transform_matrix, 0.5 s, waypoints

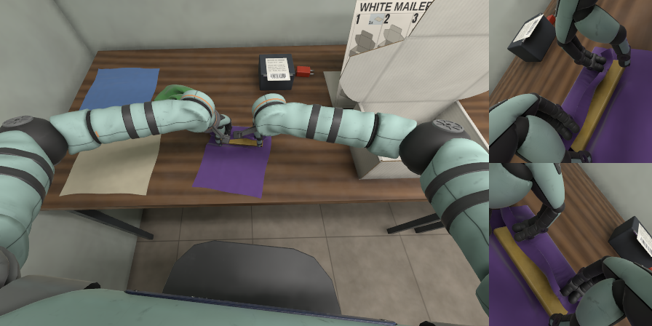R 505 8 25, -15 -3 -99, 97 17 -15, 24, tips 13 21 104, 18 58 106, 4 58 105. L 496 118 25, -14 5 -99, -93 32 15, 24, tips 13 -21 104, 18 -58 105, 4 -58 105. Base. Head 6 54. Camera 131 8 566, 47 6 -88, 10 -100 -1
right matrix: -0.171 0.974 -0.148 0.505 0.985 0.169 -0.027 0.008 -0.001 -0.150 -0.989 0.025; gripper: 0.024; thumb: 0.013 0.021 0.104; index: 0.018 0.058 0.106; middle: 0.004 0.058 0.105
left matrix: -0.326 -0.934 -0.144 0.496 -0.945 0.322 0.052 0.118 -0.002 0.153 -0.988 0.025; gripper: 0.024; thumb: 0.013 -0.021 0.104; index: 0.018 -0.058 0.105; middle: 0.004 -0.058 0.105
base: 0.000 0.000 0.000
head: 0.098 0.949

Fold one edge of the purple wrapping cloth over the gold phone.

right matrix: -0.172 0.974 -0.150 0.487 0.985 0.170 -0.028 0.008 -0.001 -0.153 -0.988 0.025; thumb: 0.013 0.021 0.105; index: 0.018 0.057 0.106; middle: 0.003 0.058 0.105
left matrix: -0.326 -0.934 -0.145 0.495 -0.945 0.322 0.053 0.118 -0.003 0.154 -0.988 0.025; thumb: 0.013 -0.020 0.104; index: 0.018 -0.058 0.106
